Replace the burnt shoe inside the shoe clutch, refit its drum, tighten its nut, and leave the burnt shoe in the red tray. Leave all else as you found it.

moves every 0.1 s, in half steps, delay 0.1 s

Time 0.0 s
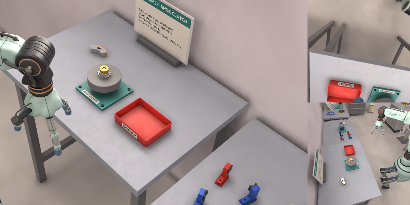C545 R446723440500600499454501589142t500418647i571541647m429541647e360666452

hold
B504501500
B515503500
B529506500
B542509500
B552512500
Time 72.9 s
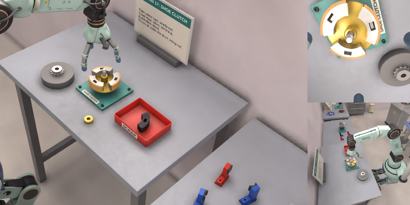C545 R466751554501600500400501508141t500421647i568539648m432539648e399670500

R399504530501498502500t500499500
R398506530501496502500
R400514528
R409526526
R432546522500498502500
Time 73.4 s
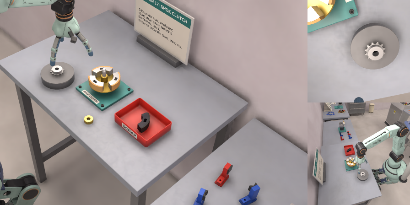C545 R438752562501600500400501506142t500417647i571541647m429541647e388665494

R457562514
R478564507
R491556502
R498546501
R500536500
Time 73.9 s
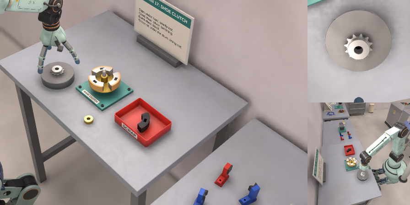C545 R427767565500600500400500505142t500418647i571541647m429541647e388666497

R500520500
hold
R500500500500498500500
hold
hold
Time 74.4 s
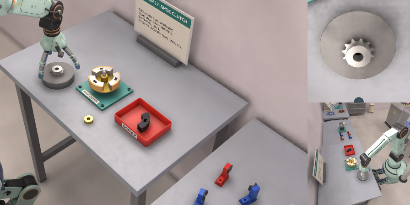C545 R426772565500600500400500505142t500418647i571541647m429541647e390667498

R502516500
R502534499
R502544500
R502544500
R500538500
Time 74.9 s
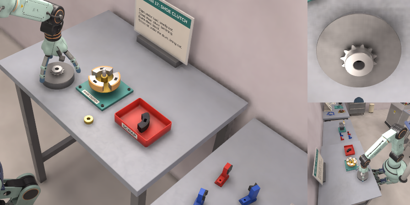C545 R427779566500600500400500504142t500418647i571541647m429541647e392669502

R500528500
R500514500
hold
hold
hold
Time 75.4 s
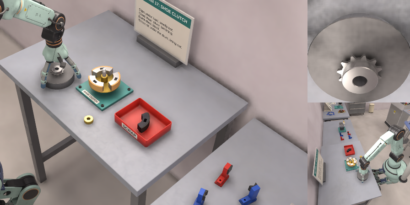C545 R427784565500600500400500504142t500418647i571541647m429541647e393670504

R500500500t500505500i495497500m504497500
hold
Rt500504500
Rt500503499i497498499m503498499
Rt500503500i497498500m503498500
Rt500503500i497498500m504498500
Rt500504500i496498500m504498500
Rm504498500
Rt500503500i501500500m501500500
Rt500503500m499501500
Rt500503500
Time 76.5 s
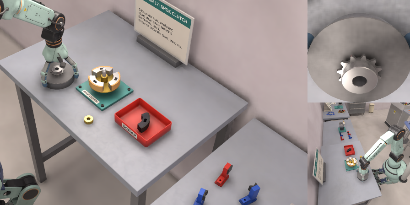C545 R427784565500600500400500504128t500430647i564536647m437536647e393669504

Rt500506501i489494502m511494502
Rt500526501i464479500m536479500
Rt500544497i443467490m557467489
Rt500551494i437464484m563464483
hold
R500492500
R500476500
R500454500
R500434500
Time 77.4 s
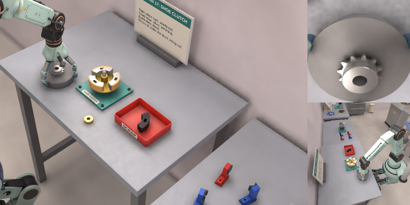C545 R427783566500600500400500504122t500432647i561535647m440535647e393669503

R502412499
R509398496
R525398492
R548410483
R572430477
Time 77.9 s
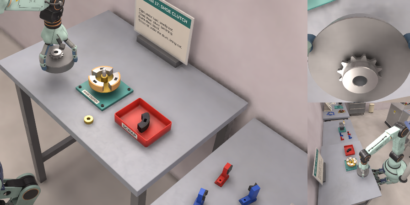C545 R429760565500600500400500504122t500432647i561535647m440535647e388665495

R587458473500500500500
R599476469t500549493i438463483m562463482
R601486468
R599490467
R597492469
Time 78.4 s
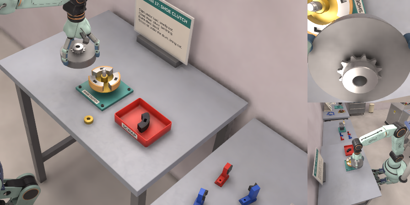C545 R456749556499600500400499505122t500432647i561535647m440535647e396669498

R585500472500500498500
R563518479
R543532486
R518538494
R504536499
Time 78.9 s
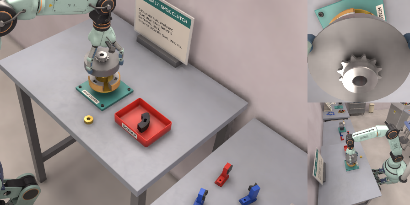C545 R473753551499600500400499504122t500432647i561535647m440535647e404673501

R498528500
R498514500
R500504500
hold
hold
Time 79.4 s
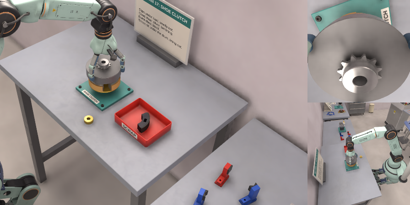C545 R474760551500600500400500504122t500432647i561535647m440535647e405674502

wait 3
R499494498
hold
R498496500
hold
hold
R500504498i438462483m561462482
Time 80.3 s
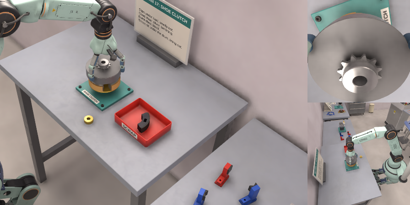C545 R474760551500600500400500504122t500432647i561535647m440535647e405674502

R502512499
R502518500
R502520500
R500518500
R500512500
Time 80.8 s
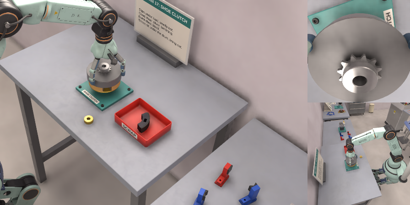C545 R474766551500600500400500504122t500432647i561535647m440534647e407675503

R498506500
hold
hold
hold
R500504500
R500514500
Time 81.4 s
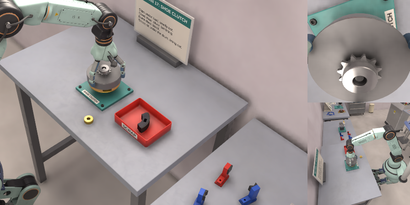C545 R474768551500600500400500504122t500432647i561535647m440534647e407675503

R500514500
R500510498
hold
R500498500
hold
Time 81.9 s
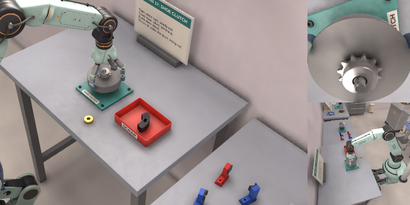C545 R474771551500600500400500504122t500432647i560535647m440534647e408676504

hold
R500498500t500537498i452469493m548470492
R500496500t500513501i483489502m517489502
R500486500t500499500i501501500m499500500
R500474500t500497500i503502500m497502500
R499464498t500496500i504502500m496502500
R499462498t500489499i508505500m492505500
R500462500t500492500i504503500m495503500
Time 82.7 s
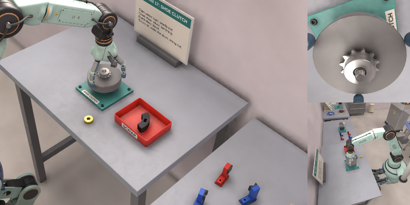C545 R474767551500600500400500504130t500429647i564537647m437536647e407675503

R500466500t500496500i501501500m498501500
R498482500
R500494500
hold
hold
